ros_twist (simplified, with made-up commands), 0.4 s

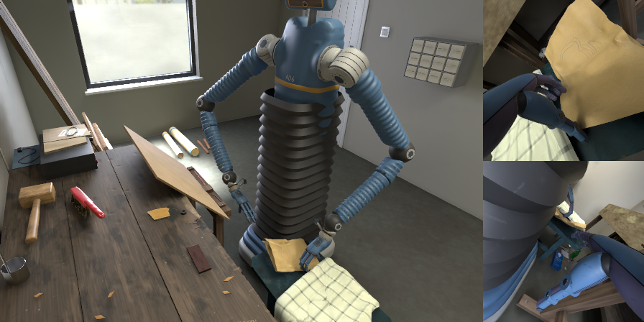R 276 -98 410, -2 21 -98, 9 97 21, 116, tips 16 -20 141, 26 152 119, 4 172 118, -17 156 119. L 193 358 375, -1 0 -100, -100 1 1, 97, tips 15 11 143, 23 -98 142, 6 -103 141, -10 -96 137. Camera 1142 1066 1569, -51 -71 -48, -81 58 1

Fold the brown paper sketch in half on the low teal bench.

right_twist: {linear: {x: 0.000, y: 0.000, z: 0.000}, angular: {x: 0.00, y: 0.00, z: 0.00}}
right_gripper: {position: 0.116}
right_thumb: {thumb_x: 0.000, thumb_y: 0.000, thumb_z: 0.000}
right_index: {index_x: 0.000, index_y: 0.000, index_z: 0.000}
right_middle: {middle_x: 0.000, middle_y: 0.000, middle_z: 0.000}
right_ring: {ring_x: 0.000, ring_y: 0.000, ring_z: 0.000}
left_twist: {linear: {x: 0.018, y: -0.001, z: 0.000}, angular: {x: 0.00, y: 0.00, z: 0.00}}
left_gripper: {position: 0.116}
left_thumb: {thumb_x: -0.001, thumb_y: 0.039, thumb_z: -0.009}
left_index: {index_x: 0.000, index_y: -0.016, index_z: 0.004}
left_middle: {middle_x: 0.000, middle_y: -0.035, middle_z: -0.003}
left_ring: {ring_x: 0.000, ring_y: -0.027, ring_z: 0.000}
